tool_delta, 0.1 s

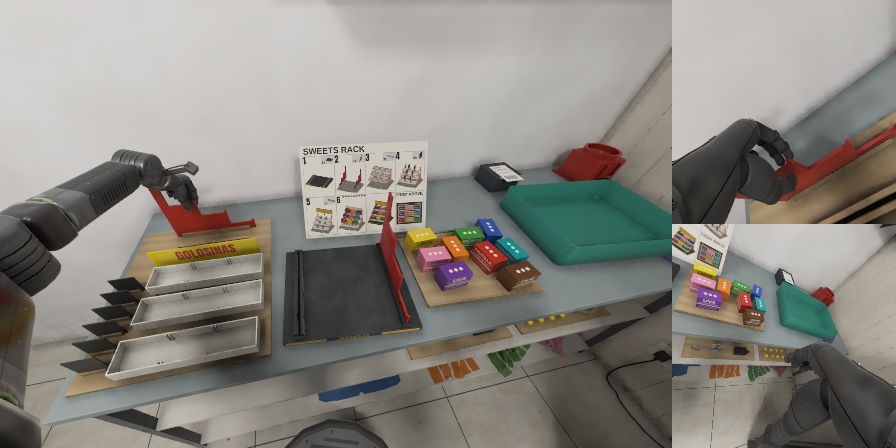R 491 320 37, 0 100 0, 38 0 92, 96, tips 15 -12 123, 21 106 124, 4 106 125, -13 107 122, -28 104 102. L -455 477 601, 0 100 0, 19 0 -98, 18, tips 15 -31 125, 24 -63 126, 6 -63 125, -10 -40 66, -21 -39 60. Base. Camera 612, 0 68 73, 100 0 0

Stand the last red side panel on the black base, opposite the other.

R500500500t500500500i500500500m500500500r500500500l500500500 L500500516500500500501t500500500i500500500m500500501r500500500l500500500 B500500500
